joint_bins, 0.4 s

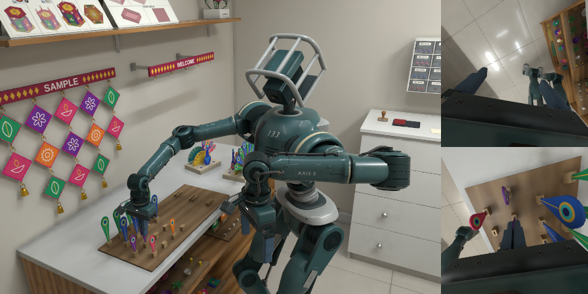R joints 82 15 -101 57 -88 73 3, 581 -108 840, 1 2 -100, 64 -77 -1, 2. L joints -7 109 17 111 111 -91 25, 362 408 1081, 0 0 -100, 0 -100 0, 110. Torso joints 397. Base. Camera 688 1059 1632, -32 -87 -37, -93 36 -3

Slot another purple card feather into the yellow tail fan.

137 133 131 137 131 136 132 1 128 128 128 128 128 128 128 255 128 128 128 128
